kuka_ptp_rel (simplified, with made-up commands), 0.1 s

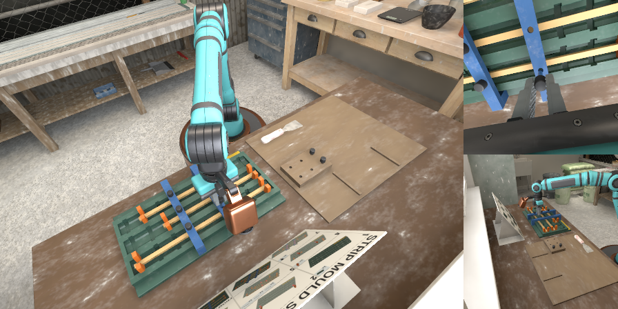R joints 52 18 82 0 80 -31, 538 -611 112, 0 0 -100, 35 93 0, 16. Base. Camera 822 -851 695, -45 50 -74, 80 59 -9

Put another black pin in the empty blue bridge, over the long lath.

PTP_REL {A1 0.01, A2 0.05, A3 0.44, A4 0.00, A5 -0.50, A6 -0.01}
GRIP(0.1)
